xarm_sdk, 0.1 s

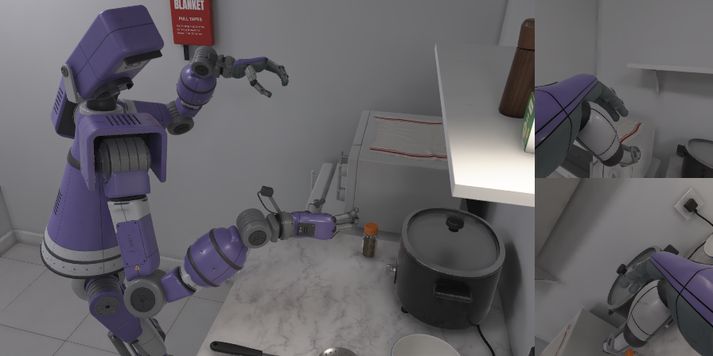R 448 -419 264, 90 42 -10, 42 -91 -3, 75, tips 15 2 125, 24 92 125, 6 92 125, -10 40 67. L 495 -37 456, 37 -69 -62, -89 -6 -46, 48, tips 15 -18 124, 21 -80 125, 4 -82 125, -12 -83 122. Camera -161 -1178 865, 42 77 -47, 88 -48 -1
right.set_servo_cartesian([448.1, -419.1, 264.5, -160.3, -84.1, 5.0])
right.set_gripper_position(665)
right.move_thumb(15.1, 2.0, 124.6)
right.move_index(23.8, 92.1, 125.4)
right.move_middle(6.0, 92.2, 125.3)
right.move_ring(-10.0, 40.1, 66.6)
left.set_servo_cartesian([494.8, -37.0, 456.1, -143.4, -39.4, -111.5])
left.set_gripper_position(429)
left.move_thumb(15.5, -17.6, 124.3)
left.move_index(21.0, -80.4, 125.5)
left.move_middle(4.1, -81.6, 125.2)
left.move_ring(-12.4, -82.9, 121.6)

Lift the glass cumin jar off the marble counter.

right.set_servo_cartesian([476.8, -404.9, 220.9, -168.3, -82.2, 11.4])
right.set_gripper_position(667)
right.move_thumb(15.2, 2.1, 124.9)
right.move_index(23.8, 92.2, 125.3)
right.move_middle(6.0, 92.4, 125.3)
right.move_ring(-10.0, 40.1, 66.9)
left.set_servo_cartesian([483.4, -38.3, 436.1, -147.9, -28.4, -114.0])
left.set_gripper_position(499)
left.move_thumb(15.2, -11.2, 124.6)
left.move_index(21.0, -83.1, 125.7)
left.move_middle(4.1, -82.6, 125.4)
left.move_ring(-12.4, -83.3, 121.6)
